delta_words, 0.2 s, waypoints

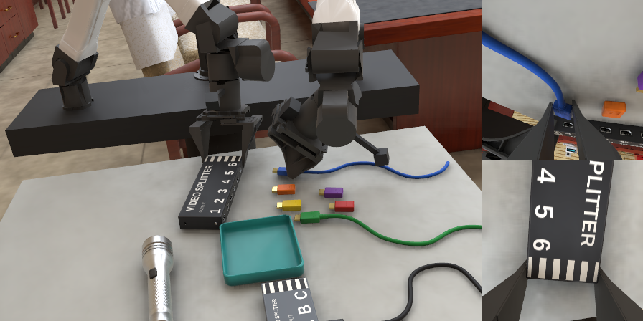R -88 493 939, -5 97 -22, -98 -1 17, 70. L 38 497 888, -63 72 29, -20 21 -96, 21. Camera 513, -5 47 88, 99 11 0

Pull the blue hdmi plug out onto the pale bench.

R tipaway 0 close 10 L close 5
